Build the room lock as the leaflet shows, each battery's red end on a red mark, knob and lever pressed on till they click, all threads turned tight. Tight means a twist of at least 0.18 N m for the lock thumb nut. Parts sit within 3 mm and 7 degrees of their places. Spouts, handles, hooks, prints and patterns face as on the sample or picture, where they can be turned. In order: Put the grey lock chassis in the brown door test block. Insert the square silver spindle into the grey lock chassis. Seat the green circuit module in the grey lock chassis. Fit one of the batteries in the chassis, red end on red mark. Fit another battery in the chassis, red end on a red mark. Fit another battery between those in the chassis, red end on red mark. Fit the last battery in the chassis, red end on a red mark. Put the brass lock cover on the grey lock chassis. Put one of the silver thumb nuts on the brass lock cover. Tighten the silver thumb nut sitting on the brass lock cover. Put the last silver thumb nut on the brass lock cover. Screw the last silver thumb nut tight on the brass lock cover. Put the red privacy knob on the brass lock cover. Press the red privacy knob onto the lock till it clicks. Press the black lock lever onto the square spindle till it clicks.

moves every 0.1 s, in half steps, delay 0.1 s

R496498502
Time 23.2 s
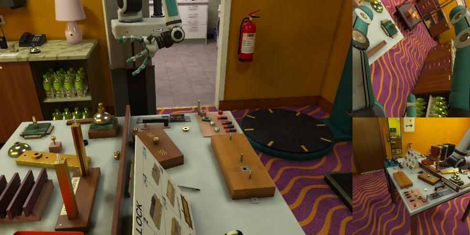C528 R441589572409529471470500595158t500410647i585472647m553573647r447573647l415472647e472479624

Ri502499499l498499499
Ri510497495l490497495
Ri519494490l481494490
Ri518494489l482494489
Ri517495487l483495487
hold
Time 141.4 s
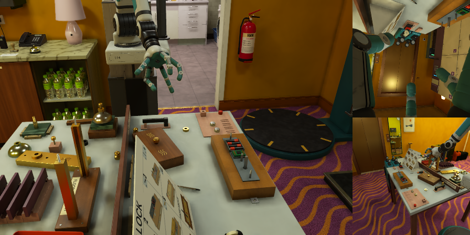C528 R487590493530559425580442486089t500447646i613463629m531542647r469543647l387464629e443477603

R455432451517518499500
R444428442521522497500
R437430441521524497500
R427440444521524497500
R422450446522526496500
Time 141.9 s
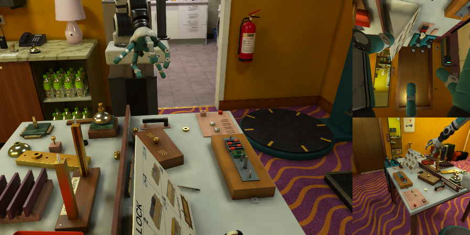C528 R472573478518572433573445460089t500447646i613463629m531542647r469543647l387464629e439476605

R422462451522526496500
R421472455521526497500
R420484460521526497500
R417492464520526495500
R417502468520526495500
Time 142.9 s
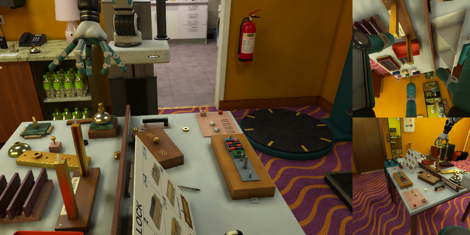C528 R430573461500592461539464415089t500447646i613463629m531542647r469543647l387464629e434483584

R413558494518526496500
R411566500520528495500
R414574505518528496500
R415580507517526494500
R419586511517526494500
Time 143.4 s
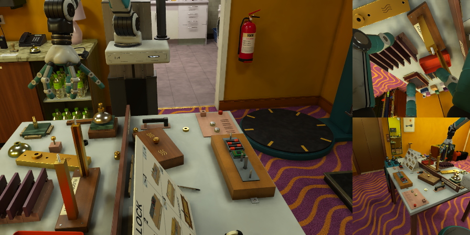C528 R407591461496598478515479403089t500447646i613463629m531542647r469543647l387464629e426493570

R421590515515524495500
R426592517514524498500
R432594519514522498500
R439588520514520496500
R448580520511518495500
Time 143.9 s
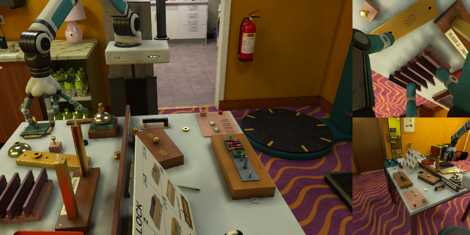C528 R387616465498600494492494401089t500447646i613463629m531542647r469543647l387464629e415507558

R461560516507514497500
R475542512506508499500
R488520508
R497506504
hold
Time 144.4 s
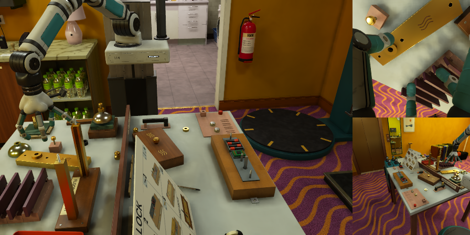C528 R379629468500600500483500401089t500447646i613463629m531542647r469543647l387464629e409517552

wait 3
R503496501
hold
hold
R502498504
hold
hold
R501506502
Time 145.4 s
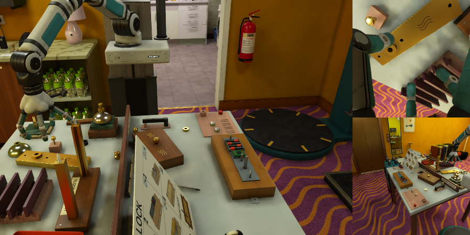C528 R379629468500600500483500401089t500447646i613463629m531542647r469543647l387464629e409517552

R502516504
R503538505
R503558507
R503570507
R503566507
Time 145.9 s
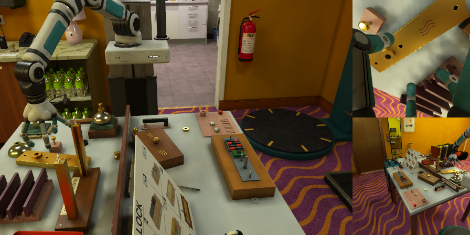C528 R380641469500600500483500401089t500447646i613463629m531542647r469543647l387464629e408523549

R503546507
R503524505
R502508504
hold
R500498500
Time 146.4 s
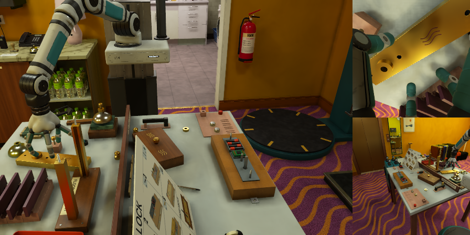C528 R380648469500600500483500401089t500447646i613463629m531542647r469543647l387464629e408526548

hold
R501500502
R501508502
R501520502
R501526502
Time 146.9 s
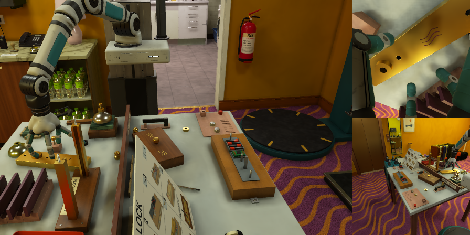C528 R381650469500600500483500401089t500447646i613463629m531542647r469543647l387464629e408527548

R501528502
R501526502
R499524503
R499522503
R501518502
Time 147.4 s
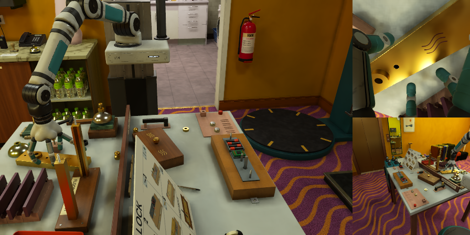C528 R380657469500600500483500401089t500447646i613463629m531542647r469543647l387464629e407532546

R501518502
R501516502
hold
hold
Rt500502500m499499500r501499500
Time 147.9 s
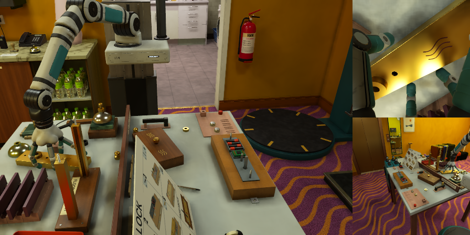C528 R381661469500600500483500401089t500447646i613463629m531542647r469543647l387464629e407535545

Rt500505500m497496500r503496500
hold
Rt500505500m497496500r503496500
Rt500505500m497496500r503496500
Rt500505500m497496500r503496500
Rt500505500m497496500r503496500
